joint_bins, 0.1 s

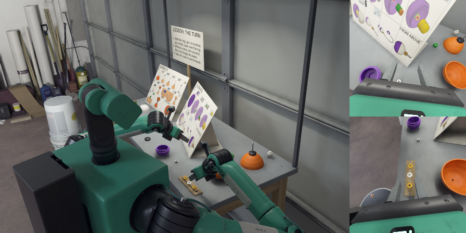R joints 56 27 -64 118 -110 66 -5, 477 68 85, 7 70 -71, 99 -10 0, 36. L joints 49 55 -45 126 -141 84 54, 607 280 136, 70 0 -71, -1 -100 -1, 56. Torso joints 600. Base. Camera -292 -696 871, 60 68 -42, 73 -68 -7

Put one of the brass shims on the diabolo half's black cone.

127 128 127 127 127 127 127 83 128 128 128 128 128 128 128 129 128 128 128 128
